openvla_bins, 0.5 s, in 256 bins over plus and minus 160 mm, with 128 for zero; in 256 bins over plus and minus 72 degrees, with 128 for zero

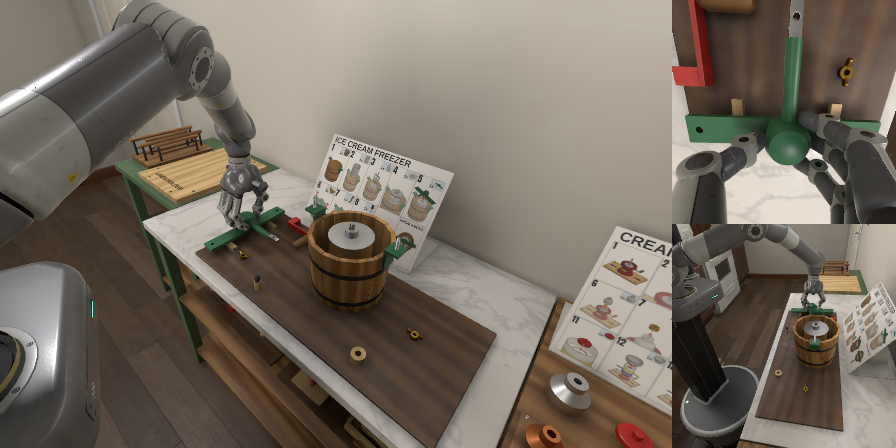R -272 -20 994, -5 83 56, -66 40 -64, 50, tips 0 -33 175, 30 26 177, 0 40 179, -30 22 176. Base. Camera 627, 4 -82 -56

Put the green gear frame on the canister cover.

170 84 65 127 155 147 58 128 128 128 128 128 128 128 127 128 128 128 128 128 128 128
